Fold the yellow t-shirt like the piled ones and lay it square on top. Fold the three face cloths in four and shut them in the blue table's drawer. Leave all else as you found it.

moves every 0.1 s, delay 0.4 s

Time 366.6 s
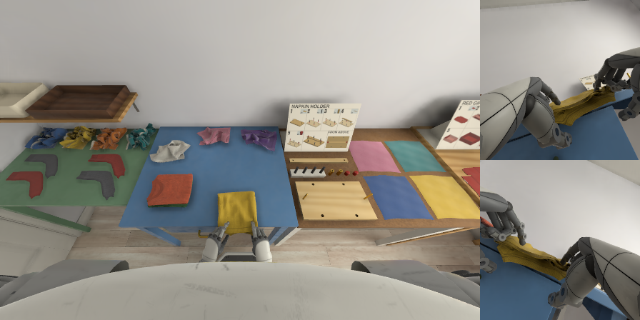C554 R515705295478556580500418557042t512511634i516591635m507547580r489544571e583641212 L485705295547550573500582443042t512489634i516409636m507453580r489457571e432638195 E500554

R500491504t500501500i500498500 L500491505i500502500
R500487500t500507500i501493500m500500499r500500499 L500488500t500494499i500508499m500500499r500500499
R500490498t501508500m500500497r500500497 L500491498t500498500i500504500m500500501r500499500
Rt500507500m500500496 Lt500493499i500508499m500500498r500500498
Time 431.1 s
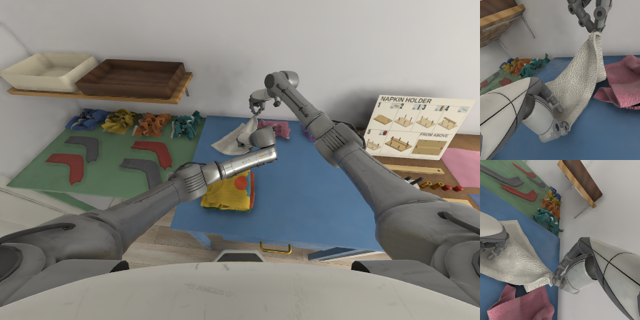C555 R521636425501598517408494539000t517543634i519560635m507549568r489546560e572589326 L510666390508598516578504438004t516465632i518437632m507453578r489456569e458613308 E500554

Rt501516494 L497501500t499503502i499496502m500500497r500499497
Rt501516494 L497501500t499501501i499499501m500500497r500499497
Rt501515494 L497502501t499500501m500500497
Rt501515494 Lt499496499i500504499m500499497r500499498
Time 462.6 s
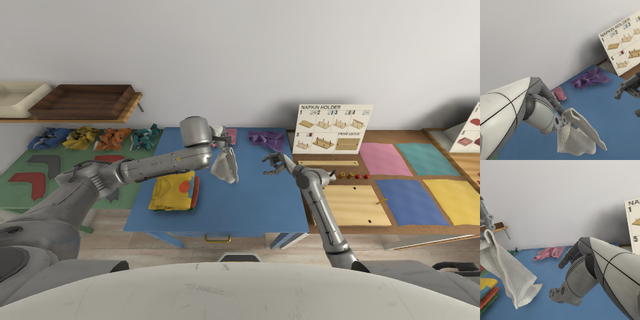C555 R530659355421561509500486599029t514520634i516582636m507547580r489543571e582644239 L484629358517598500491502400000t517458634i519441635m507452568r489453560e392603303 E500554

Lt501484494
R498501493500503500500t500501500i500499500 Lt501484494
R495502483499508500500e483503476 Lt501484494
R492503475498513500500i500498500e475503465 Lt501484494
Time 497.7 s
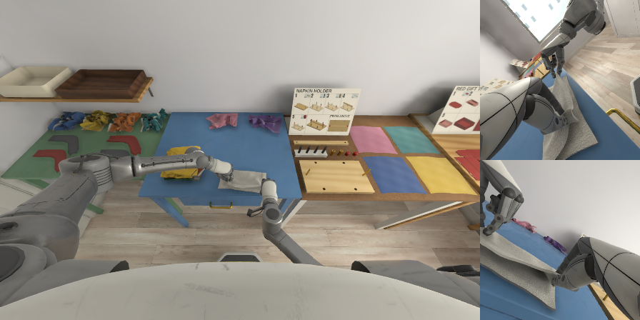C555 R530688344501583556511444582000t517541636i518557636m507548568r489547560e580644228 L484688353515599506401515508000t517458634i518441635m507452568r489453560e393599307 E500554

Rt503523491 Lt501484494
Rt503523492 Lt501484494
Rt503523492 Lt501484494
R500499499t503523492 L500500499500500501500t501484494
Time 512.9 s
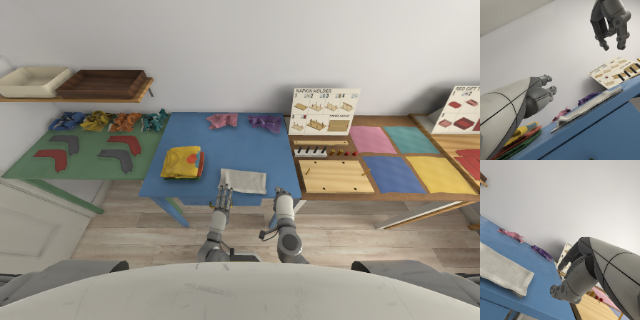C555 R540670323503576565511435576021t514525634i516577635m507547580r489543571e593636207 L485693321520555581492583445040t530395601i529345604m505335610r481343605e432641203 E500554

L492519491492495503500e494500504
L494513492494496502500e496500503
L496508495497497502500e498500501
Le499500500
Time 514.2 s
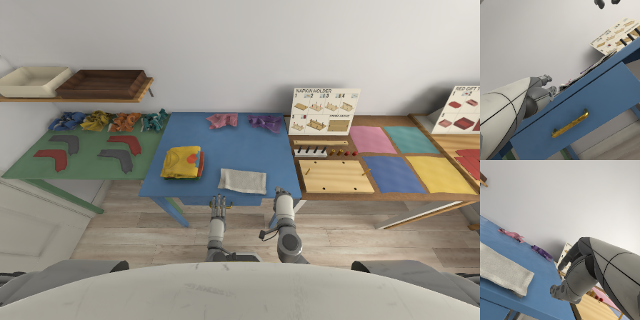C555 R540670323503576565511435576021t514525634i516577635m507547580r489543571e593636207 L477709314501571571500571429040t530395601i529345604m505335610r481343605e425642208 E500554

Lt499503503m500530491r502538494
Lt499503502m500512494
Lt500501501i499515495m500504498r500507497
Lt500501500i499512497
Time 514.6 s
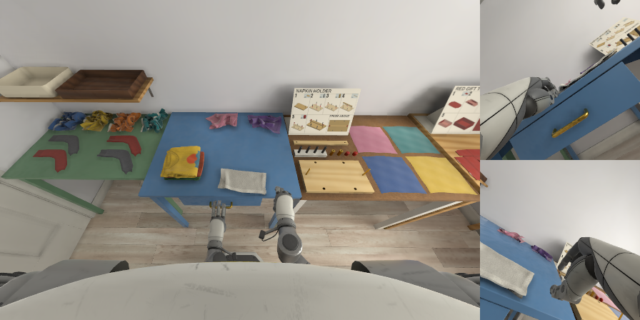C555 R540670323503576565511435576021t514525634i516577635m507547580r489543571e593636207 L477709314501571570500570429000t529401607i526396619m505389629r484387623e425642208 E500554

Lt498507505i499510502
Lt493533520i499502512m500496505r500498503
Lt486571528i500493517m500492509r501489511
Lt484589521i500485512m501483513r502482515
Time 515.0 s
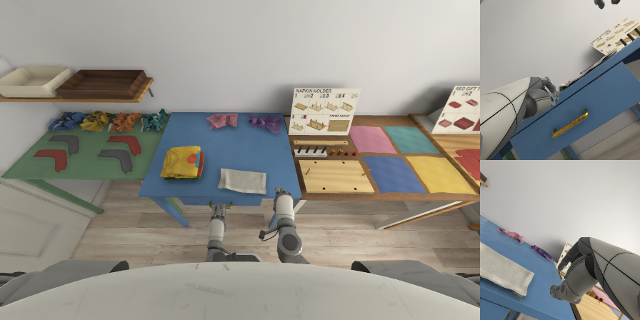C555 R540670323503576565511435576021t514525634i516577635m507547580r489543571e593636207 L477709314501571571500571429000t528405610i525398618m505409620r486414615e425642208 E500554

Lt487575505i500490505m501484510r503477512
Lt493545495m501489505r502486506
Lm500495501
Lm500498500r500496501
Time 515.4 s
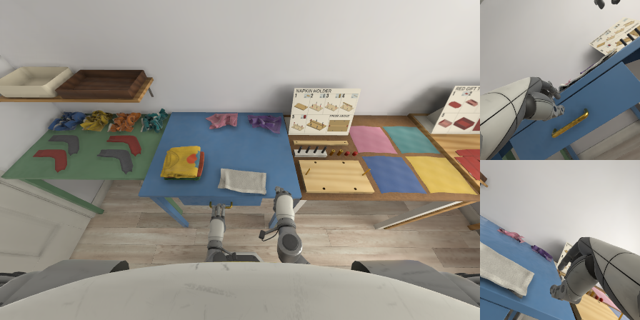C555 R540670323503576565511435576021t514525634i516577635m507547580r489543571e593636207 L477709314501571571500571429037t518450634i525393633m505402628r486408622e425642208 E500554

Lt500499500i500502501m500501500r500499500
L499500501i500503501
L499501502t501496501i500504501
L498502503r500503500
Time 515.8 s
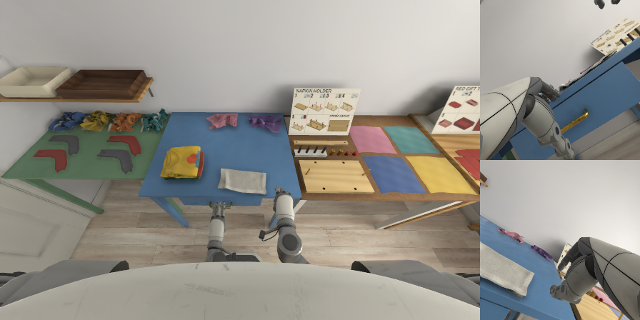C555 R540670323503576565511435576021t514525634i516577635m507547580r489543571e593636207 L477709314501571571500571429104t509510633i525387634m506388635r488390631e425642208 E500554

L498502503t500493501i500502500m500502500r500506500
L499501503t500499500i501500500r500502500
L499501503499500500500t501497500i500503500m500505500r500503500
L499502503t501497500i500504500m500506501r500504500
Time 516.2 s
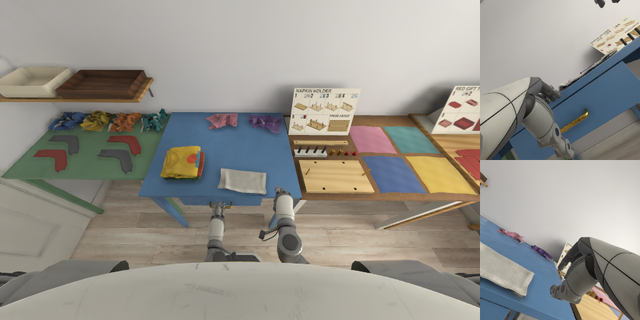C555 R540670323503576565511435576021t514525634i516577635m507547580r489543571e593636207 L477710314501571571499571429101t509507633i525391636m506389635r488389631e425642208 E500554

L499502503m500506500r500505500
L498501503t501496500i500504500m500505500r500505500
L498501502t501496500i500504500m500505500r500504500
L499502502499500500500t501496500m500505500r500505500
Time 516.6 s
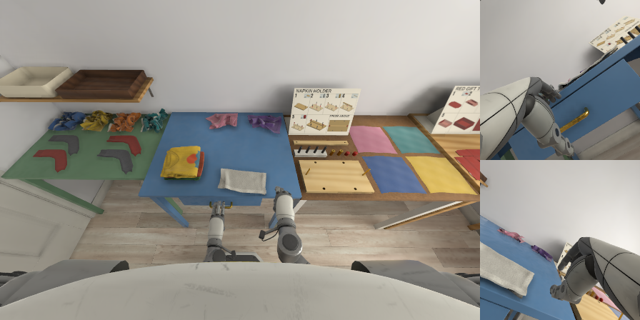C555 R540670323503576565511435576021t514525634i516577635m507547580r489543571e593636206 L476711316501572570500570428095t510503634i525393636m506393635r488393631e425642210 E500554

L499502503t501496500i500504500m500505500r500504500
L499501503t501496500i500504500m500505500r500504500
L499501502t501496500m500504500r500504500
L499501502t501496500i500504500m500504500r500504500
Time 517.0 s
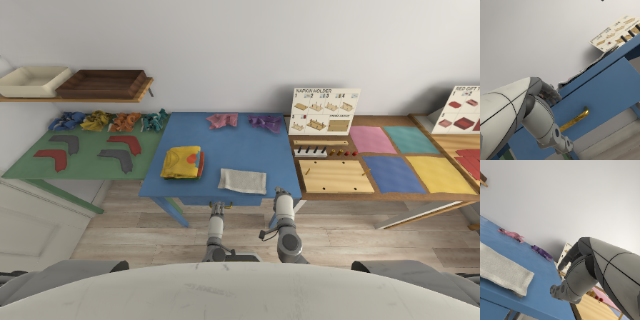C555 R540670323503576565511435576021t514525634i516577635m507547580r489543571e593636206 L476712317501572570499570428083t511498634i525399636m506400635r488400631e425642211 E500554

L499502502t501496500i500504500m500504500r500504500
L499502502499500500500t501496500i500504500m500505500r500504500
L499502502t501496500i500504500m500504500r500504500
L499501502t501496500i500504500m500504500r500505500
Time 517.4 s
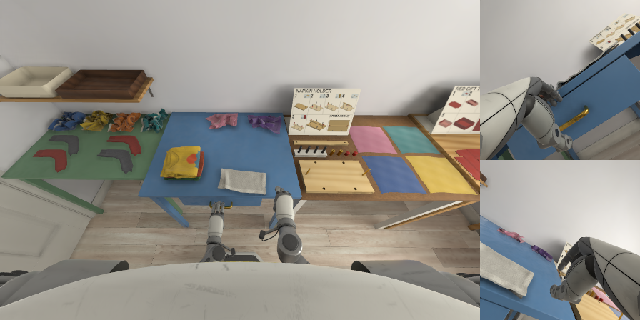C555 R540670323503576565511435576021t514525634i516577635m507547580r489543571e593636206 L476712318501572569499569428073t511493634i525403636m506405635r489405631e425643212 E500554

L499501502t501496500i500504500m500504500r500504500
L499501503t501496500i500504500m500505500r500505500
L499502503499500500500t501496500i500504500m500504500r500504500
L499502502t501496500i500505500m500504500r500504500
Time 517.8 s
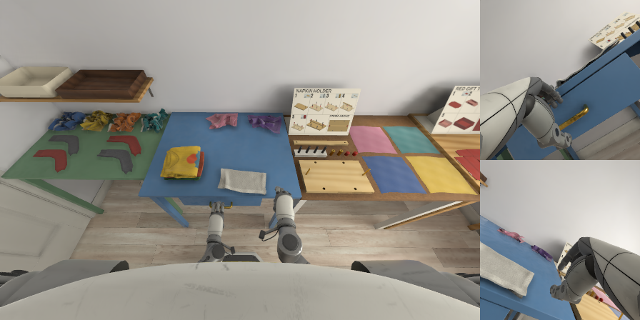C555 R540670323503576565511435576021t514525634i516577635m507547580r489543571e593636206 L475713320501573569499569427063t512489634i525408636m506411635r489410631e426643213 E500554

L499501502t501496500i500505500m500504500r500504500
L499501502t501496500i500505500m500505500r500504500
L499501502t501496500i500506500r500504500
L499501502i500506500m501504500r500504500
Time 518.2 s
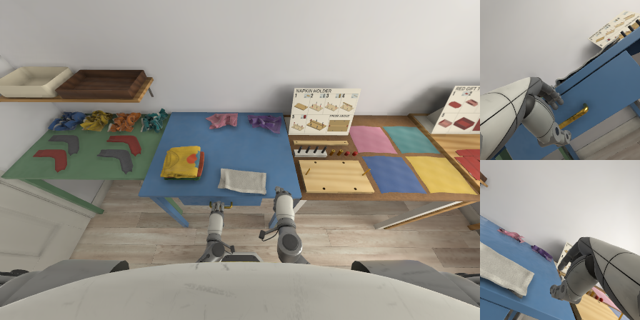C555 R540670323503576565511435576021t514525634i516577635m507547580r489543571e593636206 L475714321501573568499568427054t513484634i524413636m506416635r489415631e426643214 E500554

L499502502499500500500t501497500i500506500m501504500r500504500
L500503502t501497500i500505500m500504500r500504500
L500503503t501496500m500503500r500503500
L500506506
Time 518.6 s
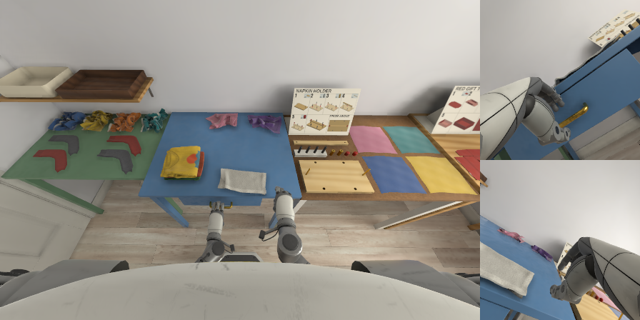C555 R540670323503576565511435576021t514525634i516577635m507547580r489543571e593636206 L475715322501573568499568427043t514479634i524420636m506421635r489420631e426644215 E500554

L500509510t501497501i500501500m500502500r500502500
L500511511t500501500i500502500m500501500
L500512510t500495499i500504499m500502499
L500508506t500498500i500501500m500501500
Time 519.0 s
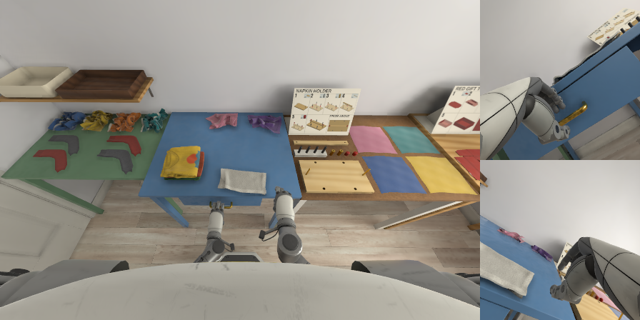C555 R540670323503576565511435576021t514525634i516577635m507547580r489543571e593636206 L475717323501574567499567426034t514476634i524426636m507425635r489425631e427644216 E500554

Lt500495500i500502500m500501500
Lt500500501i500498500m500498501
hold
Lt500499500i500501500m500500501
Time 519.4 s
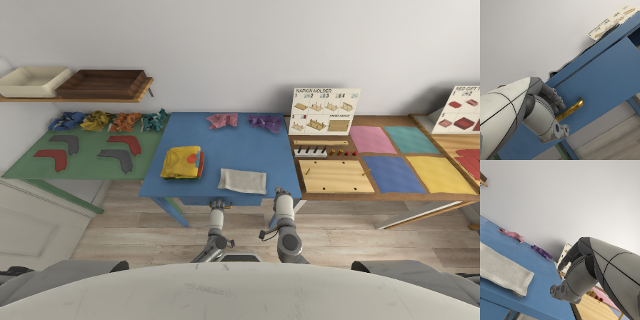C555 R540670323503576565511435576021t514525634i516577635m507547580r489543571e593636206 L475721328501574567499567426029t515473634i524429635m507428635r489426631e428645222 E500554

Li500501500m500499500r500504500
L500500500t501490498i500505499m500502500r500507500
L500501499t502478494i499511497m500506498
Lt503471489i499515495m500508497
L499501499t503472487i498516494m500509496r500503500
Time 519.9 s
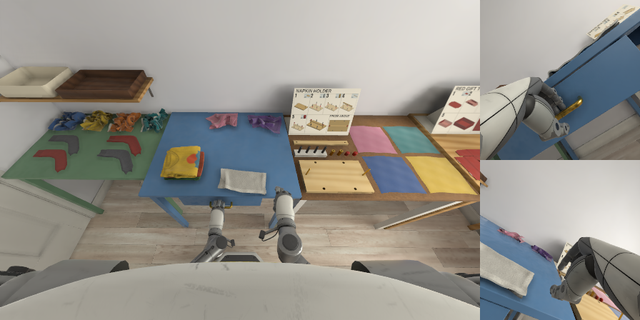C555 R540670323503576565511435576021t514525634i516577635m507547580r489543571e593636206 L475722328501574567499567426027t515471634i524428635m507428635r489426631e429645223 E500554

L500500499t503472486i498517493m499508497
L500499498t502474487i498517493
L500498498499500500500t502474487i498518493m499508498r500506498
L500498498t502474486i498519492m500509497r500507498
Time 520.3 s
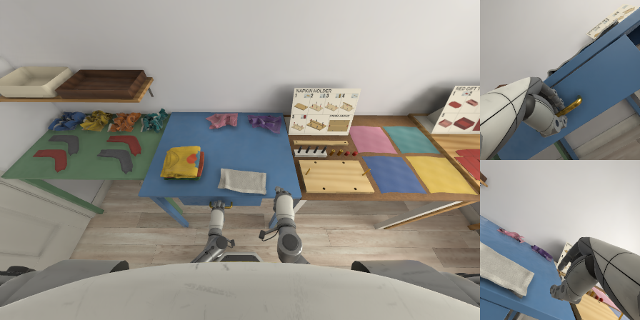C555 R540670323503576565511435576021t514525634i516577635m507547580r489543571e593636206 L475722328501574567499567426006t518456631i524435633m507434633r489433631e429645223 E500554

Lt502473486i498520492m500509497
Lt502472485
Lt502472485m500508497
Lt502471485i498519492m500508497
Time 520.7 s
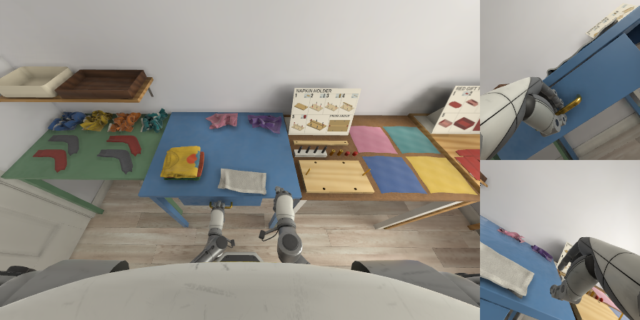C555 R540670323503576565511436576021t514525634i516577635m507547580r489543571e593636206 L475723327501575566499566425002t518454631i523437633m506436633r489434631e429646223 E500554

Lt502471485m500509497r500506498
Lt502471485i499520492
Lt502471485i500521491
Lt503470484m499509496r500505498
L500497493t503470483i495520491
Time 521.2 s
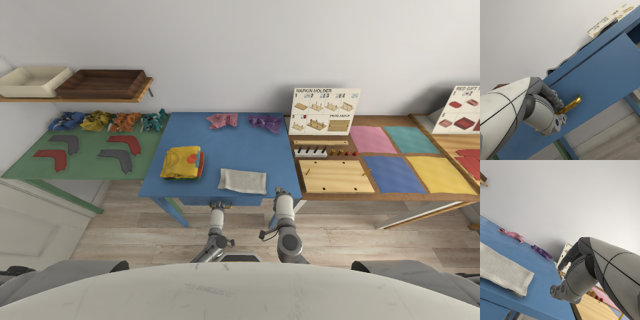C555 R540670323503576565511436576021t514525634i516577635m507547580r489543571e593636206 L475723327501575566499566425000t518454631i523438634m506438634r489436631e429646223 E500554

L500496488501500500500t503470483m500509496
L500496485t503470483
L500495484t503470483
L500495483t503470483
